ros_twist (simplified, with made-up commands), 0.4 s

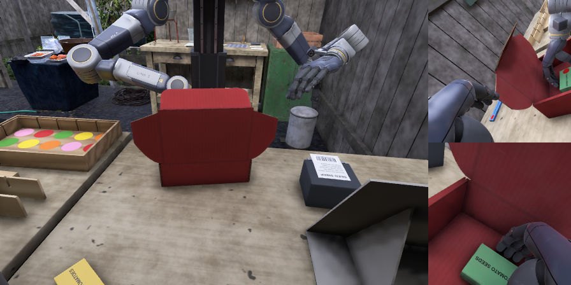R 451 -24 23, 1 25 -97, 99 12 4, 65, tips 15 7 124, 21 88 125, 4 86 125, -13 87 122, -28 87 109. L 436 249 216, 34 -27 -90, -43 81 -40, 96, tips 15 13 123, 21 -106 124, 4 -107 126, -13 -107 121, -28 -104 102. Base. Camera 1078 -40 445, -87 6 -49, 5 100 2

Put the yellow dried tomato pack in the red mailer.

right_twist: {linear: {x: 0.000, y: 0.000, z: 0.012}, angular: {x: 0.00, y: 0.00, z: 0.00}}
right_gripper: {position: 0.071}
right_thumb: {thumb_x: 0.000, thumb_y: 0.000, thumb_z: 0.000}
right_index: {index_x: 0.000, index_y: 0.000, index_z: 0.000}
right_middle: {middle_x: 0.000, middle_y: 0.000, middle_z: 0.000}
right_ring: {ring_x: 0.000, ring_y: 0.000, ring_z: 0.000}
right_little: {little_x: 0.000, little_y: 0.000, little_z: 0.000}
left_twist: {linear: {x: 0.000, y: 0.000, z: 0.000}, angular: {x: 0.00, y: 0.00, z: 0.00}}
left_gripper: {position: 0.096}
left_thumb: {thumb_x: 0.000, thumb_y: 0.000, thumb_z: 0.000}
left_index: {index_x: 0.000, index_y: 0.000, index_z: 0.000}
left_middle: {middle_x: 0.000, middle_y: 0.000, middle_z: 0.000}
left_ring: {ring_x: 0.000, ring_y: 0.000, ring_z: 0.000}
left_little: {little_x: 0.000, little_y: 0.000, little_z: 0.000}
cmd_vel: {linear: {x: 0.000, y: 0.000}, angular: {z: 0.000}}
